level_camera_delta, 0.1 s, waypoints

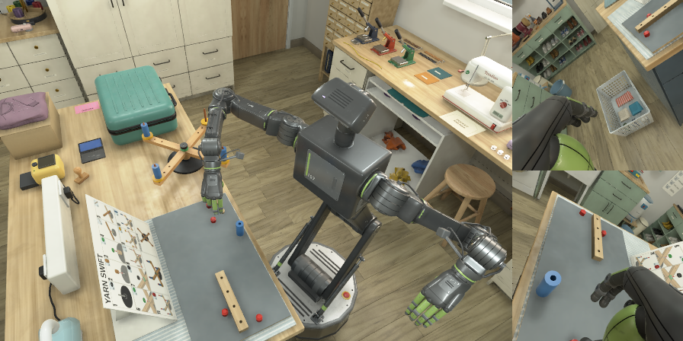R -138 1016 797, 0 100 1, 4 1 -100, 47, tips 15 16 124, 23 77 125, 7 78 126, -10 40 66, -21 39 59. L 472 944 394, 1 100 0, 86 0 52, 96, tips 15 12 123, 21 -106 124, 4 -106 125, -13 -107 122, -28 -104 102. Base. Camera 1150, 0 72 69, 100 0 0

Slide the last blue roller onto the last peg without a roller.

R574527449501470500501t500500500i501500500m500500500r500500500l501500499 L500500500500500500500 B500500500
